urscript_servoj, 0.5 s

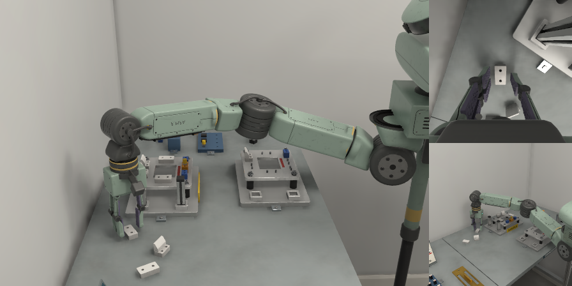R joints 9 105 -94 52 -76 96 -85, 857 206 33, 0 0 -100, -78 -62 0, 40. Torso joints 569. Base. Camera 537 1150 669, 11 -91 -40, -99 -12 -1
servoj([0.1507, 1.8368, -1.6338, 0.9113, -1.3232, 1.6800, -1.4759])
rq_move(170)
set_torso([0.569])
set_base([0.000, 0.000, 0.0000])

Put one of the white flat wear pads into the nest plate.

servoj([0.1566, 1.8207, -1.6401, 0.9263, -1.3308, 1.6621, -1.4786])
rq_move(255)
set_base([0.000, 0.000, -0.0001])
